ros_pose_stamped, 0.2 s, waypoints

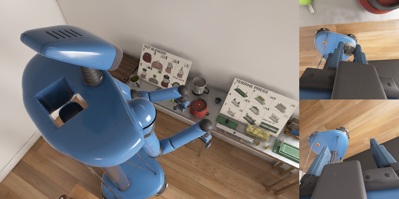R 397 -352 175, 0 0 -100, 0 -100 0, 94. L 498 -87 131, 0 0 -100, 5 -100 0, 27. Base. Camera -149 -592 1549, 32 43 -85, 74 -67 -6
right_pose: {position: {x: 0.3974, y: -0.3518, z: 0.1749}, orientation: {x: 1.000, y: 0.000, z: 0.002, w: 0.001}}
right_gripper: {position: 0.0940}
left_pose: {position: {x: 0.4976, y: -0.0872, z: 0.1309}, orientation: {x: 1.000, y: 0.027, z: 0.001, w: 0.002}}
left_gripper: {position: 0.0267}
base: {forward: 0.0000, left: 0.0000, turn_left: 0.000}

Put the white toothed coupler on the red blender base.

right_pose: {position: {x: 0.4003, y: -0.3526, z: 0.1732}, orientation: {x: 1.000, y: 0.000, z: 0.000, w: 0.000}}
left_pose: {position: {x: 0.5005, y: -0.0882, z: 0.1290}, orientation: {x: 1.000, y: 0.027, z: -0.002, w: 0.001}}
left_gripper: {position: 0.0000}
base: {forward: 0.0211, left: -0.0076, turn_left: 0.000}
